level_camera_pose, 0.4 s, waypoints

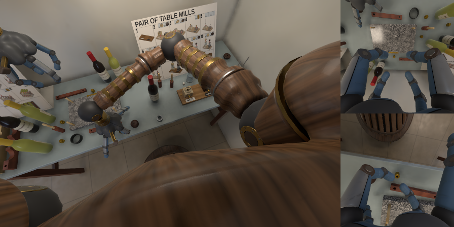R -297 722 191, 1 100 0, -97 1 26, 26, tips 0 -23 163, 146 0 157, 0 23 163, -146 0 158. L -519 433 357, 0 100 1, -42 1 -91, 76, tips 0 48 179, 48 0 179, 0 -48 179, -48 0 179. Base. Camera 1621, 0 92 38, 100 0 0
R426681298501600500403501526026t500500500i500500500m500500500r500500500 L370608339500600501458501409076t500500500i500500500m500500500r500500500 B500500500

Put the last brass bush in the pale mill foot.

R426687298500600500403500525026 L370608339500600501458501409077
